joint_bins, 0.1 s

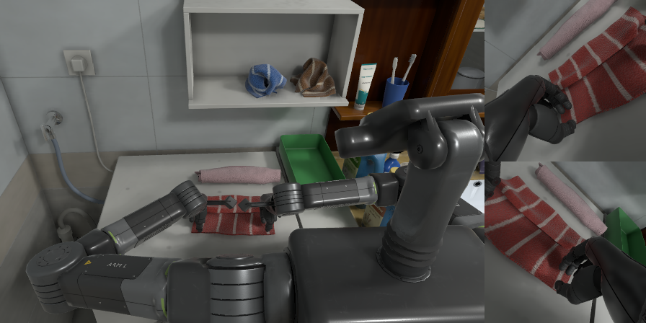R joints 79 3 -95 96 37 -86 91, 452 110 29, 4 0 -100, 99 10 4, 17, tips 15 32 124, 21 64 125, 4 64 125, -13 64 122, -27 66 109. L joints 49 69 -59 119 42 -61 53, 460 302 26, 4 -1 -100, -100 3 -4, 18, tips 15 -30 124, 21 -64 125, 4 -63 125, -13 -64 122, -27 -66 109. Torso joints 292. Base. Camera -301 249 786, 81 -7 -58, -6 -100 3

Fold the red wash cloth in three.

126 128 127 128 126 129 129 51 128 128 128 128 128 128 128 128 128 128 128 128 128 128 128 131 128 121 127 126 131 131 48 128 128 128 128 128 128 128 128 128 128 128 128 128 128 128 129 128 128 128
